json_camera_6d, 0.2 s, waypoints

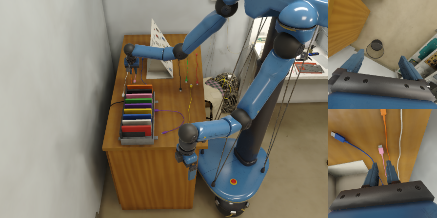R -208 -256 1861, 1 49 87, -100 1 0, 24. L 94 254 1173, 1 73 68, 42 61 -67, 94. Base. Camera 1915, -1 -73 -68
{"right": {"position": [-0.208, -0.256, 1.861], "rotation": [0.011, 0.873, -0.488, -1.000, 0.015, 0.004], "gripper": 0.024}, "left": {"position": [0.094, 0.254, 1.173], "rotation": [0.909, -0.292, 0.296, 0.416, 0.615, -0.670], "gripper": 0.094}, "base": [0.000, 0.000, 0.000]}

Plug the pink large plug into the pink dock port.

{"right": {"position": [-0.208, -0.251, 1.865], "rotation": [0.014, 0.873, -0.487, -1.000, 0.017, 0.001], "gripper": 0.024}, "left": {"position": [0.094, 0.255, 1.173], "rotation": [0.909, -0.292, 0.296, 0.416, 0.615, -0.670], "gripper": 0.094}, "base": [0.000, 0.000, 0.000]}
